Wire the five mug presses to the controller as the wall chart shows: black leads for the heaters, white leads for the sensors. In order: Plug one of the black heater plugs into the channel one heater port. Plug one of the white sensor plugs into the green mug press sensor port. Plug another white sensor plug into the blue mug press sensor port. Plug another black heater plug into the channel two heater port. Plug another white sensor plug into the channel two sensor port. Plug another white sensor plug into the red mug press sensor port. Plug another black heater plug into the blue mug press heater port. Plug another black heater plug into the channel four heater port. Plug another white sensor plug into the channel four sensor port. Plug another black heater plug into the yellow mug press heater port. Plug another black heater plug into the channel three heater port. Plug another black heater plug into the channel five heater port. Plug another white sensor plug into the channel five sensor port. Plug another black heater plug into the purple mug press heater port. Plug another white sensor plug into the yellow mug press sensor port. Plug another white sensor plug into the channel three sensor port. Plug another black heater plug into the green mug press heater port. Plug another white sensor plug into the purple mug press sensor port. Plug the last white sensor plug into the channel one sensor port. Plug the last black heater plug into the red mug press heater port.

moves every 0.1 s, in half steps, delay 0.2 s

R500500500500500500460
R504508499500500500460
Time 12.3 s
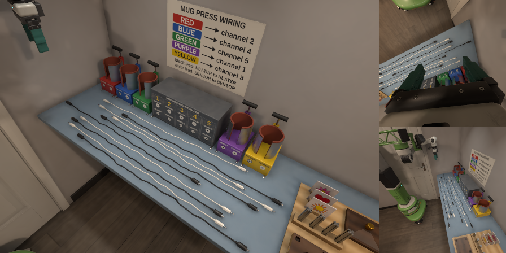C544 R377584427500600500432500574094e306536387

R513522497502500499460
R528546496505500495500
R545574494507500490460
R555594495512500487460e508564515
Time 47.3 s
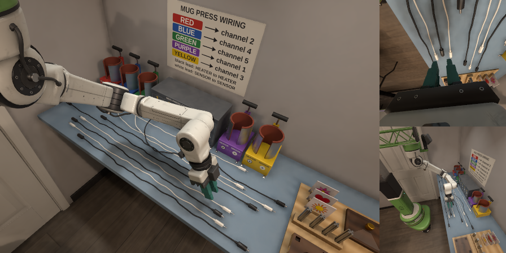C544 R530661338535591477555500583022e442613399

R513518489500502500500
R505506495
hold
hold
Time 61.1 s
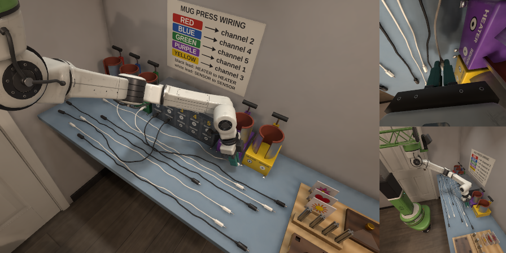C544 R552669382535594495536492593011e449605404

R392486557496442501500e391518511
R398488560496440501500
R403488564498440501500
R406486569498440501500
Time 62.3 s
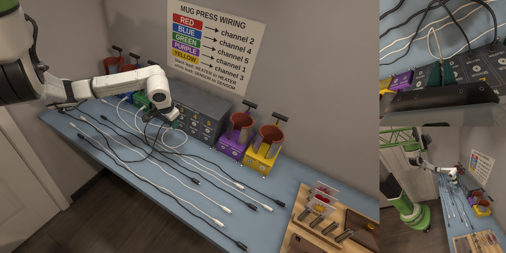C544 R488659422522594526425499566011e391612398

R473512542500490500500e487498496
R498522535
R515518529
R516506523
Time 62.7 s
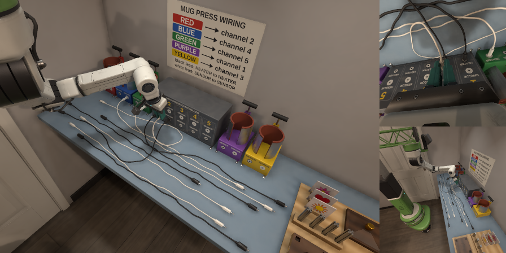C544 R478660433519594528417500555011e387612397

R509500513
R503500505
hold
hold
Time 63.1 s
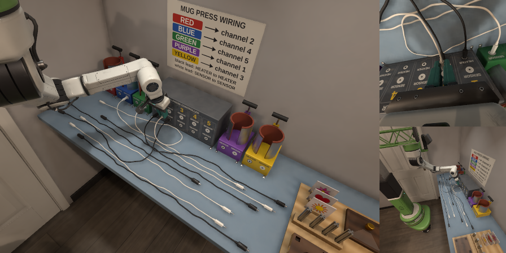C544 R481661437519594528417500556011e390611398

hold
hold
hold
hold
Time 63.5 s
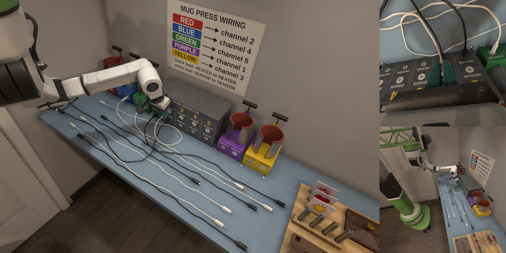C544 R481662437519594529417500556011e390611398

hold
hold
hold
hold
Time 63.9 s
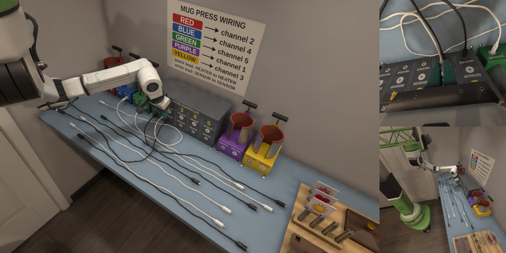C544 R481662437519594529417500556011e390611398

R503498503
R506498508
R507500512
R509500513
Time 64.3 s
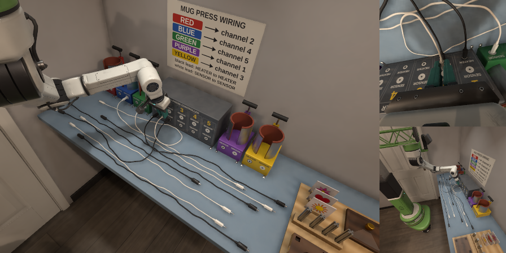C544 R481661437519594529417500556011e390611398

R508500515
R510500517
R512500518
R512500518
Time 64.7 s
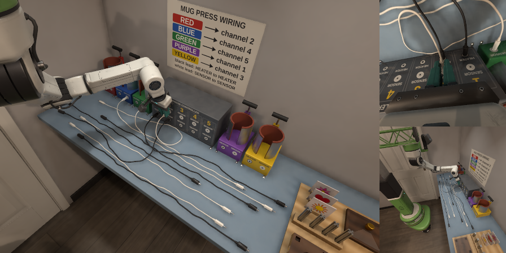C544 R483661440519594528417500556011e393611400

hold
R506500510
hold
hold
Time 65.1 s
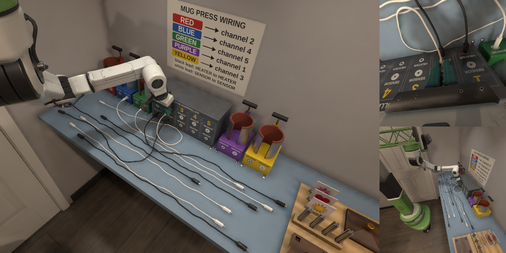C544 R484661441518595527417500556011e394610401

hold
hold
hold
R501500504
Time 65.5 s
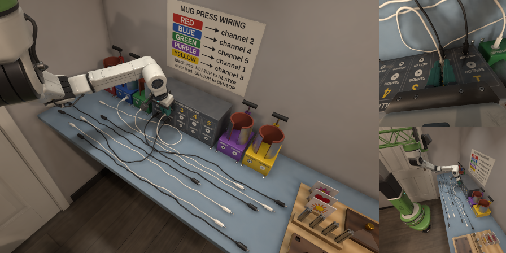C544 R484661441518595527417500556011e394610401

R498500499
hold
R499498498
hold
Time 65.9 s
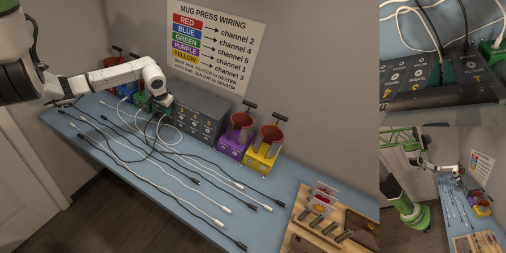C544 R484662441519594528417500556011e393611400

hold
R498498499500498500516
hold
hold
hold
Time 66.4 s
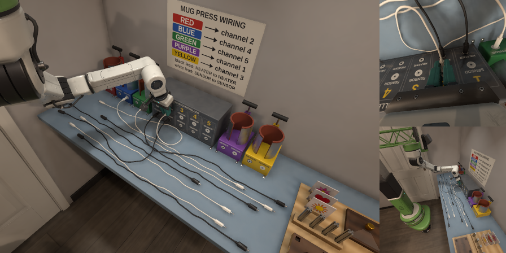C544 R484662441519594528417500555014e393611400

hold
hold
R496494493
R488486482
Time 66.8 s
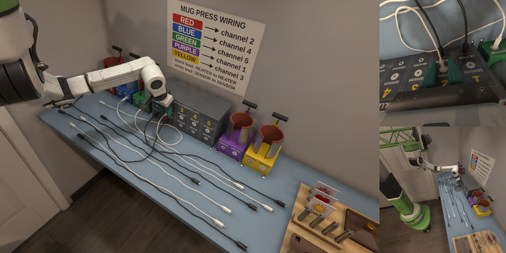C544 R484661441519594529416500555027e393611400

R474474474500496500492e471494492
R452462470500488500500e458494486
R429466488500474500500e450498478
R409482520500460500500e449502469
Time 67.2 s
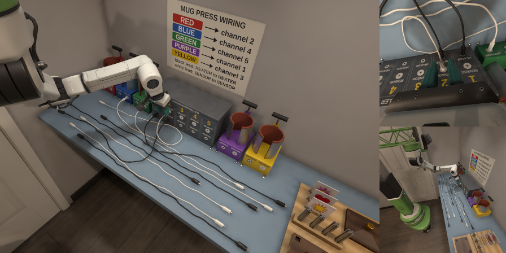C544 R478656436518594530414500552025e387610398

R400496546500450500500e455504469
R397502554498442501500e466506472
R402502553498438501500e477508477
R405502550500438500500e483506481
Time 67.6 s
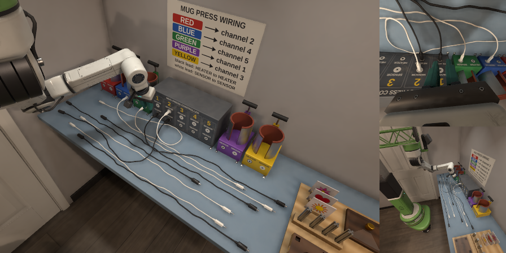C544 R457654444507594534402500519019e378611391

R408502547502438501500
R410502545499438502500
R412504546499438502500
R412506548502438501500e500498500
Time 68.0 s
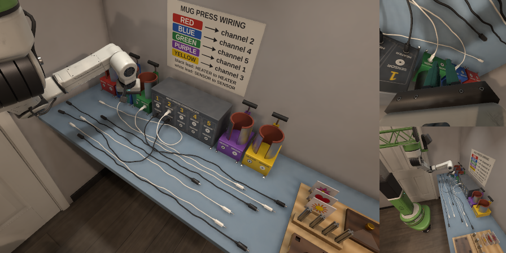C544 R438655454491594533404500473019e375613388

R407508549502438501500e498494506
R402508553500438500500e501492511
R401510557500444500500e502488515
R405512558500452500500e501482519
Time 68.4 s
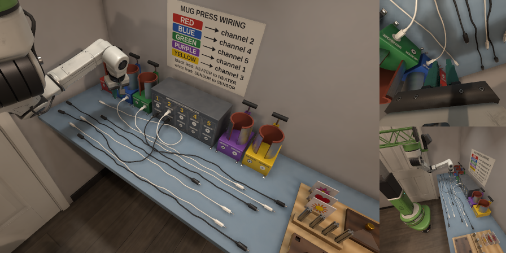C544 R417657465477594525426500432019e375612389

R417518549502464501500e501484517
R439526539501480502500
R459528528502492501500
R474530520500498500500
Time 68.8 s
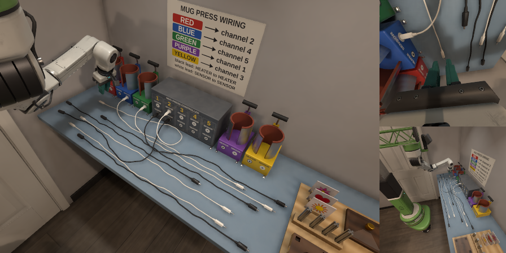C544 R400661475471594518447500415019e376609392

R484522512
hold
R500500500502500501500
hold
